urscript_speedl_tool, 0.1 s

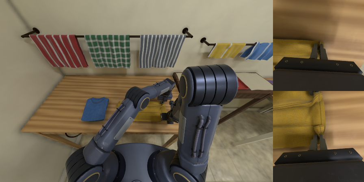R 222 664 304, 0 94 35, 100 0 -1, 7. L 221 666 449, 0 100 0, 100 0 -1, 6. Base. Head 0 49. Camera 1502, 0 75 66, 100 0 0

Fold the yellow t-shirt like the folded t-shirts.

speedl(in_tool([0.014, -0.006, -0.036, 0.00, 0.00, 0.00]), a=5) # right
rq_move(237) # right
speedl(in_tool([0.001, -0.007, -0.048, -0.07, 0.01, 0.00]), a=5) # left
rq_move(239) # left
set_base([0.000, 0.000, 0.00])
set_head([0.00, 0.00])
